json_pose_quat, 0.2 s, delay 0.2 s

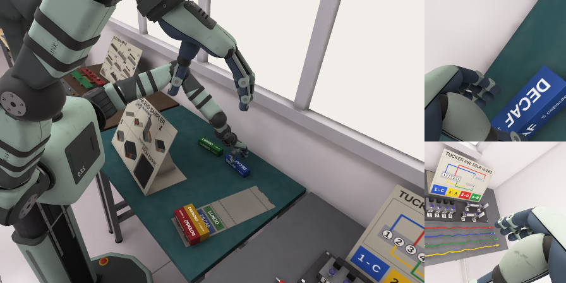R 505 -215 1522, 0 0 -100, 100 0 0, 81, tips 13 -10 103, 18 89 104, 3 90 105, -11 90 102. L 577 404 915, 0 0 -100, -72 -69 0, 55, tips 13 -5 105, 18 -73 105, 3 -73 105, -11 -74 102. Base. Camera 549 -556 1689, -8 81 -59, 99 14 6
{"right": {"position": [0.505, -0.215, 1.522], "rotation": [0.001, -0.707, -0.707, 0.001], "gripper": 0.081, "thumb": [0.013, -0.010, 0.103], "index": [0.018, 0.089, 0.104], "middle": [0.003, 0.090, 0.105], "ring": [-0.011, 0.090, 0.102]}, "left": {"position": [0.577, 0.404, 0.915], "rotation": [0.001, 0.919, -0.394, 0.003], "gripper": 0.055, "thumb": [0.013, -0.005, 0.105], "index": [0.018, -0.073, 0.105], "middle": [0.003, -0.073, 0.105], "ring": [-0.011, -0.074, 0.102]}, "base": [0.000, 0.000, 0.000]}

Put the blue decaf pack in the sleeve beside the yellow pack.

{"right": {"position": [0.505, -0.214, 1.523], "rotation": [0.000, -0.707, -0.707, 0.000]}, "left": {"position": [0.576, 0.403, 0.906], "gripper": 0.048, "thumb": [0.013, -0.009, 0.105], "index": [0.018, -0.068, 0.105], "middle": [0.004, -0.068, 0.105], "ring": [-0.011, -0.069, 0.102]}}
